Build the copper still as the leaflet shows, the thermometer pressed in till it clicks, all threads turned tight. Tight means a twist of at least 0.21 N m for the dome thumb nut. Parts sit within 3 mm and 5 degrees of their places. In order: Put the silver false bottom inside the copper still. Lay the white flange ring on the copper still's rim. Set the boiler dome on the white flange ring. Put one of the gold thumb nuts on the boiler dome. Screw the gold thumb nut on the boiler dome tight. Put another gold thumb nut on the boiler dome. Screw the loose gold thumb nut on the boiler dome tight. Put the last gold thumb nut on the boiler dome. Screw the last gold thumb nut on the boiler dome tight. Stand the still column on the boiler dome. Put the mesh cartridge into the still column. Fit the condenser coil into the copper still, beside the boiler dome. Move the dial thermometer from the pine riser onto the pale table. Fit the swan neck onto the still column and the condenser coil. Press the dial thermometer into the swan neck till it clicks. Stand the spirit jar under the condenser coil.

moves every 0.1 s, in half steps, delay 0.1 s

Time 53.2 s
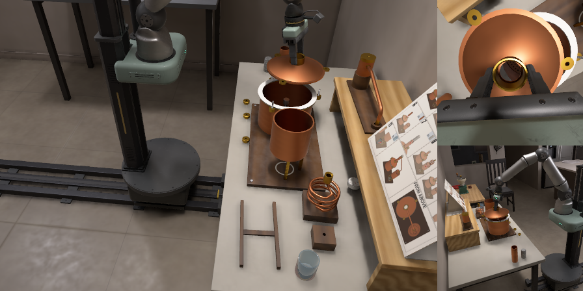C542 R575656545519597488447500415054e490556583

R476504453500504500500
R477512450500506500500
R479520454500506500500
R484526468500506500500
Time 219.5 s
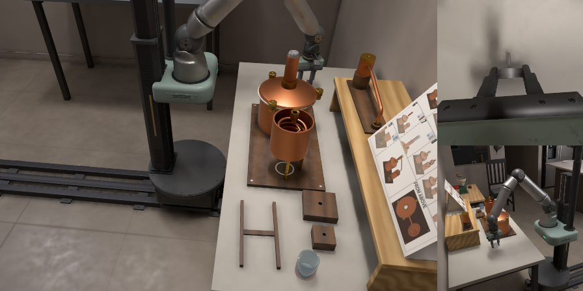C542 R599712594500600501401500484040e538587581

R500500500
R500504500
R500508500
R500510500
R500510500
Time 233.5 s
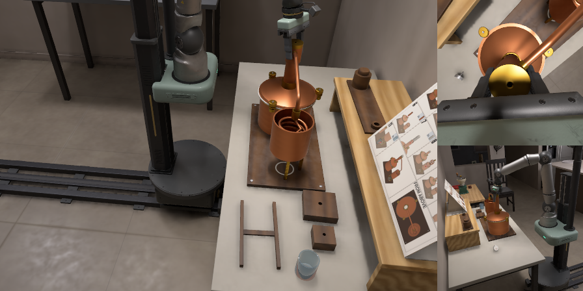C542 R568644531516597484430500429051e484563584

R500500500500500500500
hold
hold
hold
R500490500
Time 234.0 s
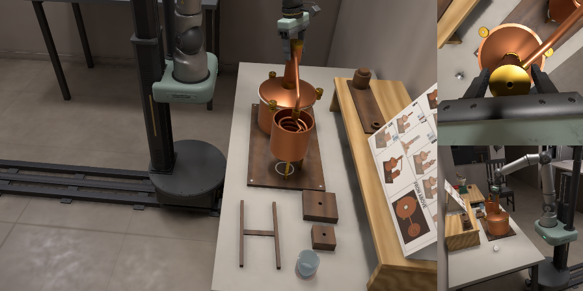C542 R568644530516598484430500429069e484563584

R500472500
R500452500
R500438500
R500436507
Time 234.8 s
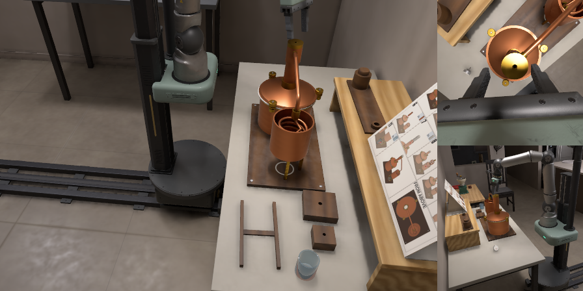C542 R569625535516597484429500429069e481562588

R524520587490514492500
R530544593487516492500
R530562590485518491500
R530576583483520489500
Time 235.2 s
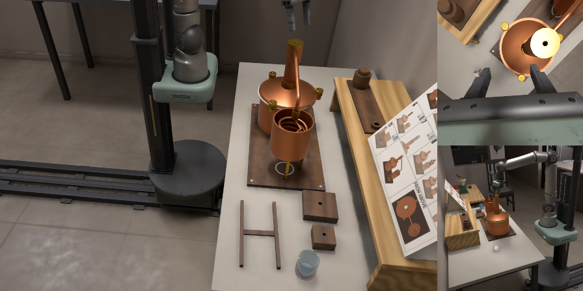C542 R575631555520594472422498437066e477562594

R530584578482520490496
R530588576482520490500
R530588571482520490500
R529590570483520492500
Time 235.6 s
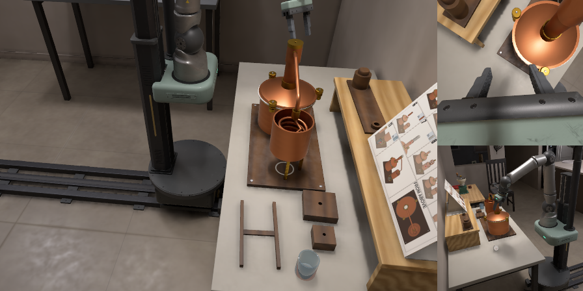C542 R581647570521588458414496449062e484563591

R529592570481520493500
R529592567481520493500
R528592565481520493497e638556499
R527596563482518495500e636570514
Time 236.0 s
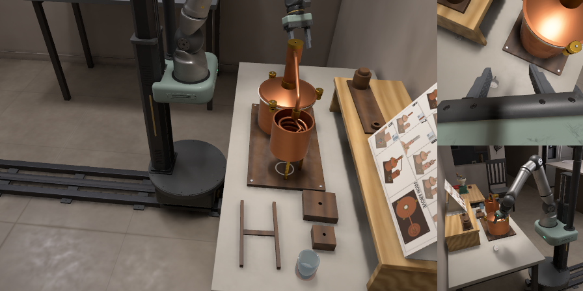C542 R587667585518580443407494463062e509569585

R529598562485516495500
R527598556486516497500
R525598546487514499500
R522590531492508498500
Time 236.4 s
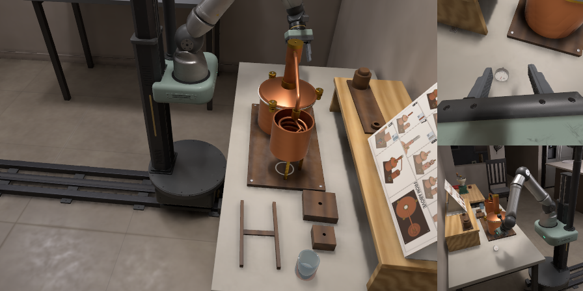C542 R593688599512572432403493476059e537586592

R519576514e553560518
R514558500
R510542493500500500500
R504522495
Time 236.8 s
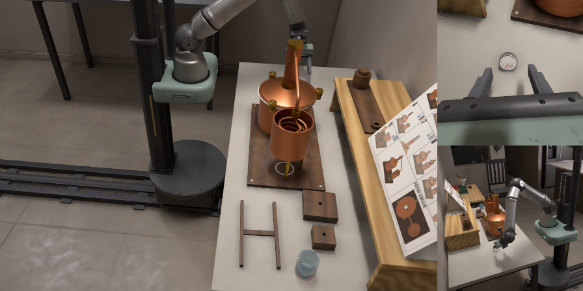C542 R597705603509569428402492480059e550600598

hold
R499500498
hold
hold
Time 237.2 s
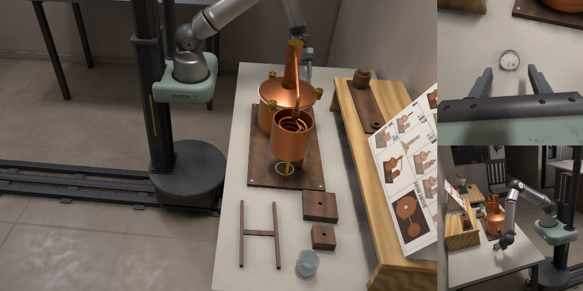C542 R598708602509569428402493480059e551602598

hold
R501512487
R505522475501502502500
R505528468
R506528470503502501500
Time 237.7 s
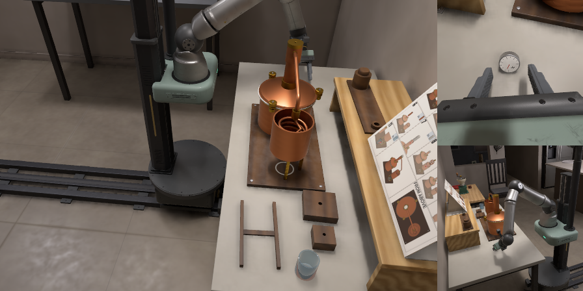C542 R598711599508569428402492481059e552603597

R502522475
R502516484
R501508494
hold
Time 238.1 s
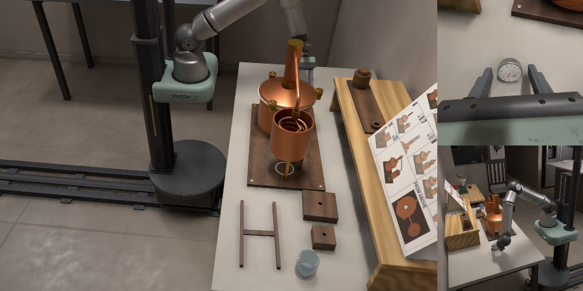C542 R599716594508570429402492481059e554605594

hold
R500500500500500500460
R500500500500500500460
R500500500500500500460
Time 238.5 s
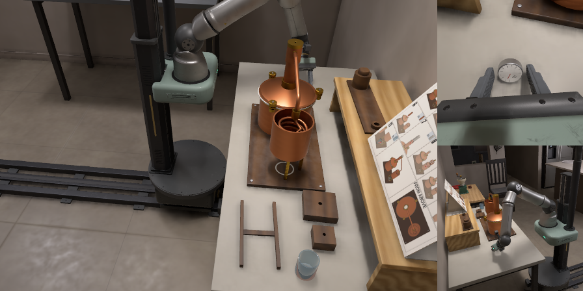C542 R599716594508570429402492482041e554605594

R500500500500500500490
R500500500500500500490
R500500500500500500490
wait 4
R500484500
R499464498e485478488
R496442491
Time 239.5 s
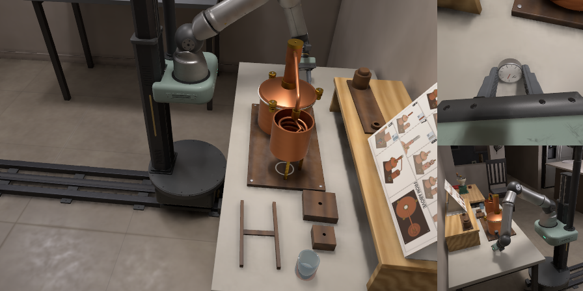C542 R599715594508570429402492481039e553604594

R491424479501498502500
R486408471507494503500
R484400460514492503500e416416452
R480398451521490503500e400414446
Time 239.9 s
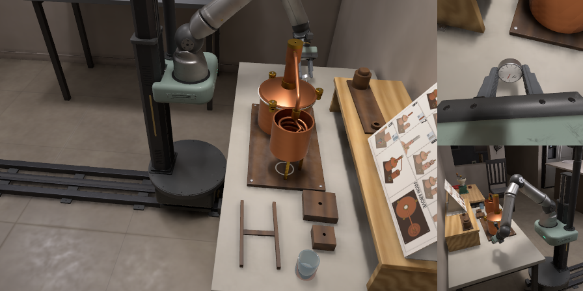C542 R597699590509572431403492479039e544592589

R476400449524486504500e386418453
R475400447525484505500e379426464
R475402447527484509500e378440477
R475404447530482509500e384450490
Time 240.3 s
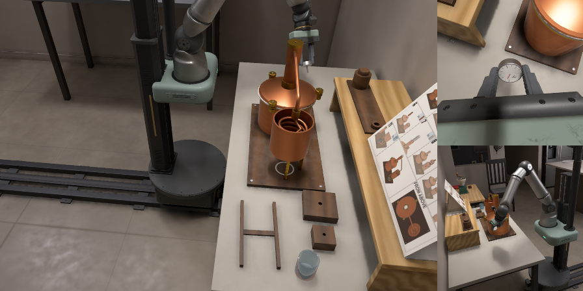C542 R592677579513583446406494468039e519574579

R474404445530482509500
R473404444531482511500
R471406445531480515500
R471406445531480515500
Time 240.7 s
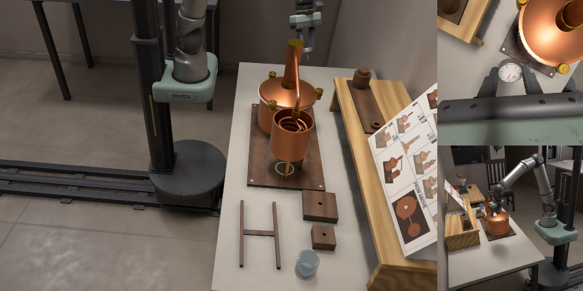C542 R586655567513594468411496454039e496565580

R468404444530480516500
R466406441528480517500
R465408439529480519500
R467414438526482519500
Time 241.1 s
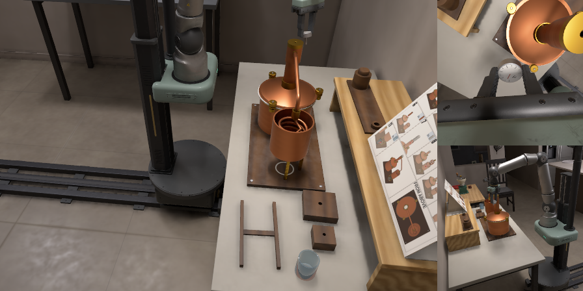C542 R580634554505599491419498441039e489564580

R467422438522484519500
R467440443518488517500
R471458448513490513500e515516450
R477476453508494509500e510514460
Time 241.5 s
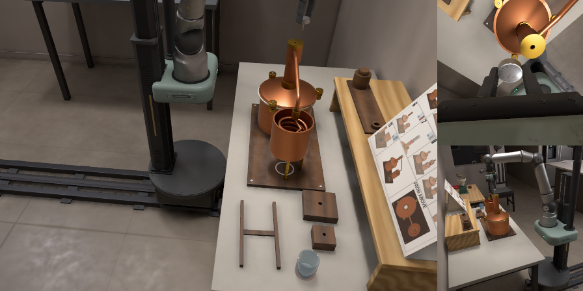C542 R572617541492599509427500432039e493566570

R480492458504498507500
R486508471
R490518480
hold
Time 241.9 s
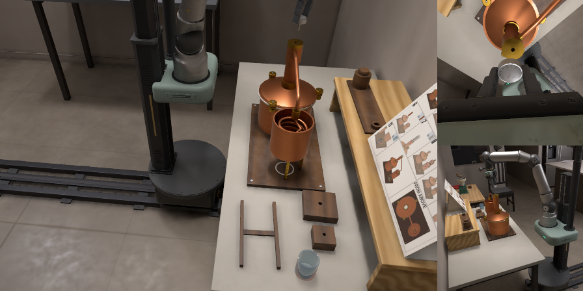C542 R568615532487598513429500430039e494568564

R499504498
hold
hold
hold
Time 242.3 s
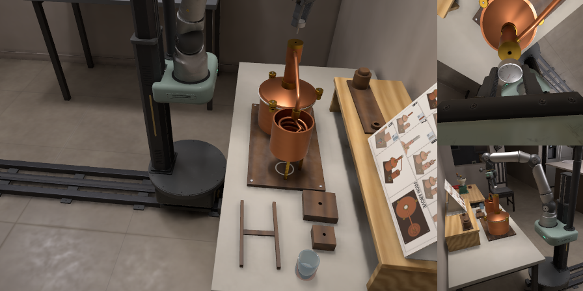C542 R567616532487598512429500430039e494568564

R500504500
R500508500
R500510500
R500510500
R500510500
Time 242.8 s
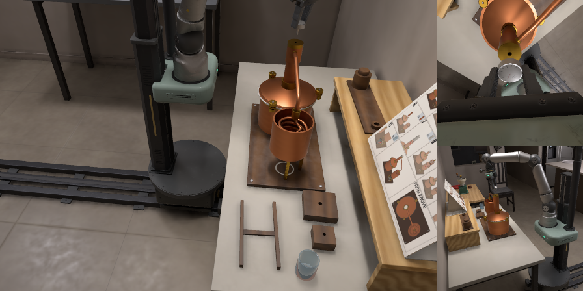C542 R567618532487598512429500430039e494568564

R500510500502500499500
R500510500
R500510500
R500510500
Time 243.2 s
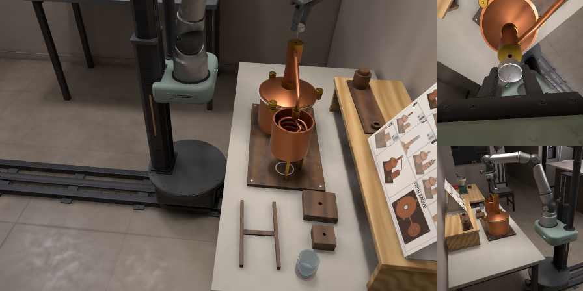C542 R567620532488598513429500430039e493568564

R500510500
R500510500
R500510500
R500512500
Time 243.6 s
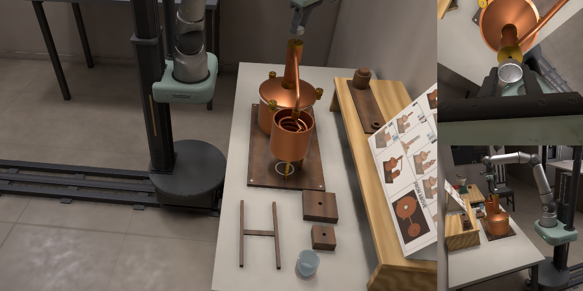C542 R567622532488598513429500430039e493568564

R500510500
R500510500
R500510500
R500510500
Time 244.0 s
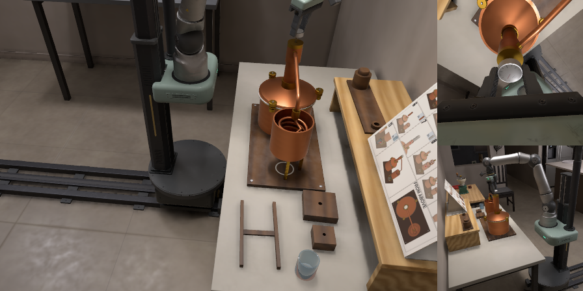C542 R567624532488598513429500430039e493568564

R500510500
hold
hold
R500508500
R500514500
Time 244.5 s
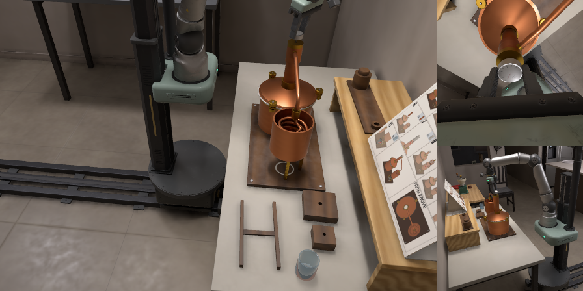C542 R567626532488598513429500430039e493568564

R500518500
R500522500
R500518500
R500522500
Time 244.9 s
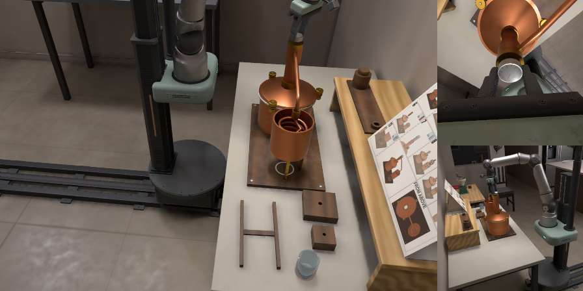C542 R567628532488598513429500430039e493568564

R500526500
R500530500
hold
hold
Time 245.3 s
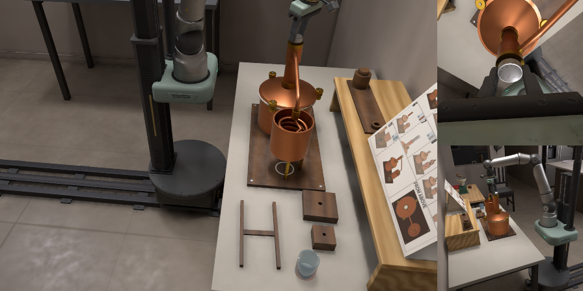C542 R567629532488598513429500430039e493568564

hold
R500506500
R500500500
R501498502
R501498502500502500500
hold
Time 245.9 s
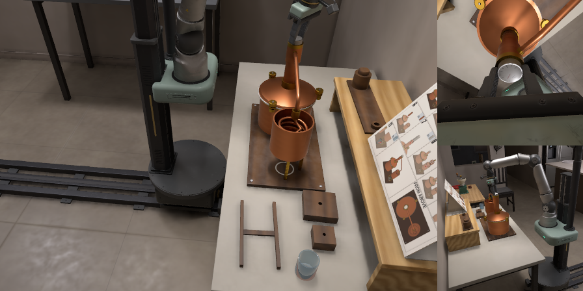C542 R567630532488598513429500430039e493568564

hold
hold
R500498500500502500500
hold
hold
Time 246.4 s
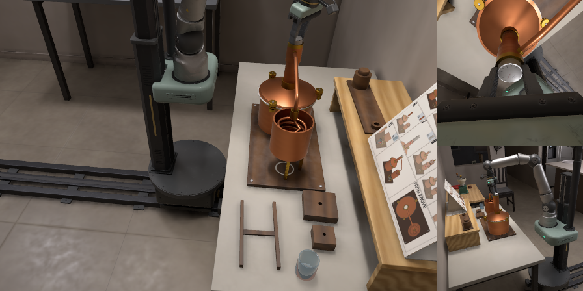C542 R567630532488598513428500431039e493568564

R500498500500500500518
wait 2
R500502500
R500500500
R500486500
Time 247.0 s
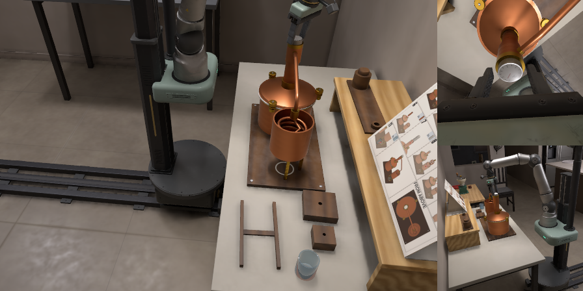C542 R567630532488598513428500431057e493568564

R500468500500500500505
R500450500
R500436500500500500508
R500426500
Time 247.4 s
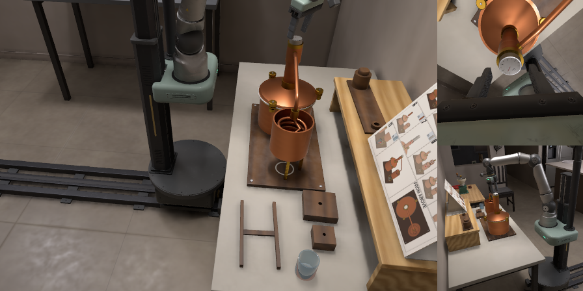C542 R567623532488598513428500431062e493568565

R500424500500500500503e505504490
R500432500
R499444498
R500458500
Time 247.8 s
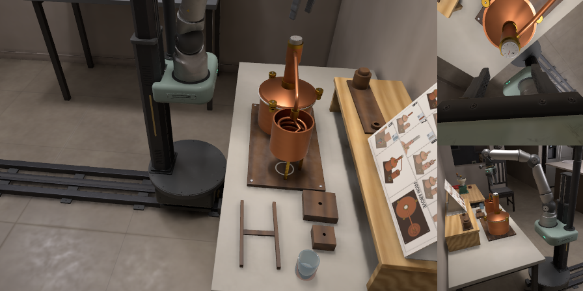C542 R567606532488598513428500431070e495569563

R500472500
R500486500
R500496500500500500503
hold
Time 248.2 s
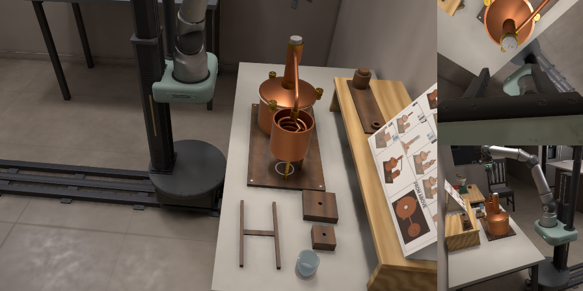C542 R567601532488598513428500431070e496569562

hold
hold
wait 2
R503504501503502498500
R508510502507504496500
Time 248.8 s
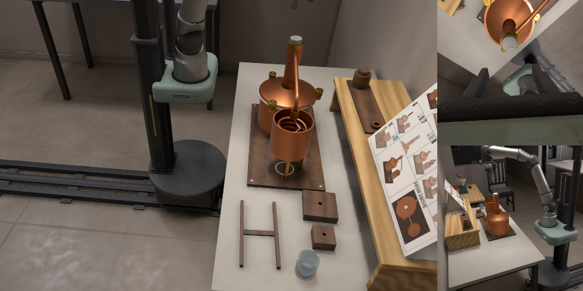C542 R567601532488598513428500431073e496569562

R514514503510504493500
R519518504515504490500
R525522505520508487500
R531526504523512485500e504506488
